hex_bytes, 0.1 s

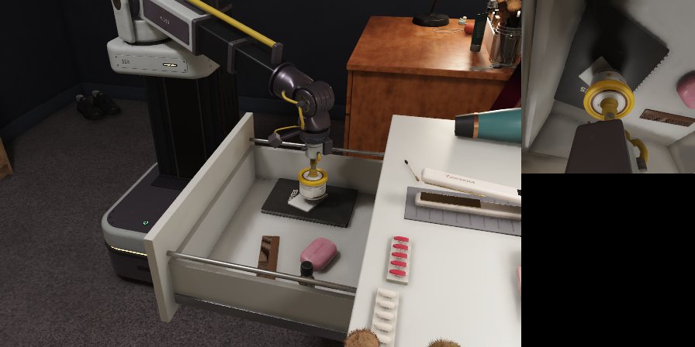R 101 598 955, 0 100 0, 41 0 -91, 0. Camera 687, -2 53 85, 100 4 0

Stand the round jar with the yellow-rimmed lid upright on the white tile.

7F57FC801800800800FFF
